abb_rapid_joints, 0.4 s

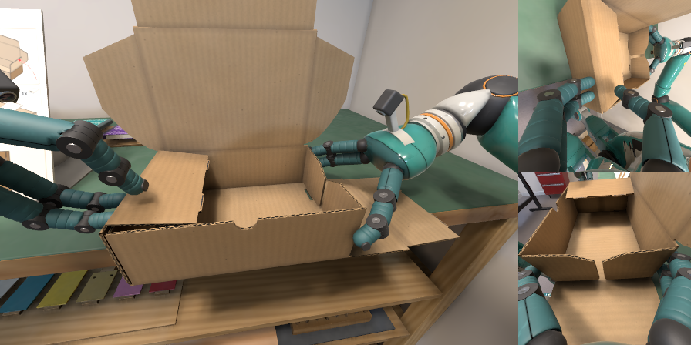R joints 24 29 2 102 -89 90 -153, 414 -137 887, 2 89 -46, 100 -2 -1, 126, tips 0 -95 132, 12 86 139, -12 82 142. L joints 63 79 -67 132 -89 29 -40, 370 92 937, 17 -73 -66, -22 -68 70, 28, tips 0 23 145, 12 -22 147, -12 -23 147. Torso joints 473. Base. Head -9 30. Camera 197 -15 1050, 85 -14 -50, -16 -99 0
T_ROB_R: MoveAbsJ [24.0,29.0,1.6,101.8,-89.4,90.0,-153.1], vmax, fine, tool0;
T_ROB_R: g_MoveTo 126.1;
T_ROB_R: Set_thumb [0.0,-94.8,131.9];
T_ROB_R: Set_index [11.5,85.6,139.2];
T_ROB_R: Set_middle [-11.5,82.3,141.7];
T_ROB_L: MoveAbsJ [62.9,79.5,-66.6,131.5,-89.0,29.5,-39.5], vmax, fine, tool0;
T_ROB_L: g_MoveTo 28.1;
T_ROB_L: Set_thumb [0.0,22.8,145.2];
T_ROB_L: Set_index [11.5,-22.3,146.7];
T_ROB_L: Set_middle [-11.5,-22.6,146.6];
Set_torso [473.5];
Set_base [0.0,0.0,0.0];
Set_head [-9.5,29.9];

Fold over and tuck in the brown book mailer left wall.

T_ROB_R: MoveAbsJ [24.0,28.9,1.6,101.9,-89.4,90.0,-153.2], vmax, fine, tool0;
T_ROB_R: Set_thumb [0.0,-93.6,132.9];
T_ROB_R: Set_index [11.5,86.1,139.1];
T_ROB_R: Set_middle [-11.5,79.9,142.8];
T_ROB_L: MoveAbsJ [69.7,71.4,-68.7,135.5,-116.1,49.0,-11.0], vmax, fine, tool0;
T_ROB_L: g_MoveTo 28.3;
T_ROB_L: Set_thumb [0.0,23.0,145.2];
T_ROB_L: Set_index [11.5,-22.5,146.2];
T_ROB_L: Set_middle [-11.5,-22.6,146.9];
Set_head [-9.3,29.8];
